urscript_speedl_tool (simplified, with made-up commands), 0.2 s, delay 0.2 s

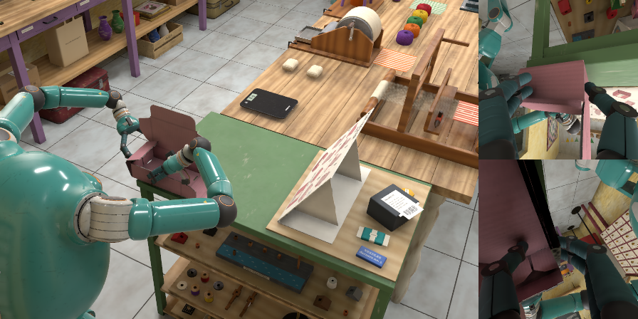R -280 1167 1311, -74 67 8, -41 -35 -84, 40, tips 0 -57 147, 12 -2 138, -12 1 141. L -336 1161 1456, 53 57 -63, 78 -3 63, 81, tips 0 49 145, 12 -49 147, -12 -49 146. Base. Camera 2057, 1 63 77, 100 -2 0

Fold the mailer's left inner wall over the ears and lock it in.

right: speedl(in_tool([0.000, 0.000, 0.000, 0.00, 0.00, 0.00]), a=5)
right: rq_move(159)
right: set_thumb([0.000, 0.000, 0.000])
right: set_index([0.000, 0.072, 0.049])
right: set_middle([0.000, 0.122, 0.080])
left: speedl(in_tool([0.000, 0.000, 0.000, 0.00, 0.00, 0.00]), a=5)
left: rq_move(122)
left: set_thumb([0.000, 0.000, 0.000])
left: set_index([0.000, 0.000, 0.000])
left: set_middle([0.000, 0.000, 0.000])
set_base([0.000, 0.000, 0.00])
